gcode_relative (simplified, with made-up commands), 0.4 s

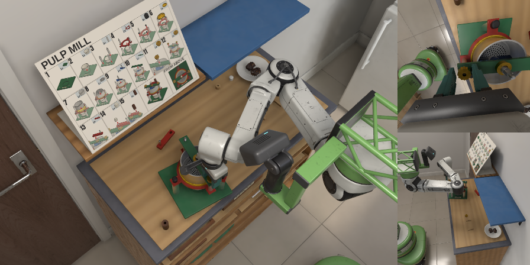R 634 220 204, 0 0 -100, 99 -13 0, 39. Base. Camera 259 621 1359, 39 -36 -85, -67 -74 0

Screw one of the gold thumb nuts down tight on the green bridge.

G91 G1 X0.2 Y0.1 Z-0.3 A0.0 B0.0 C0.3 S0.0
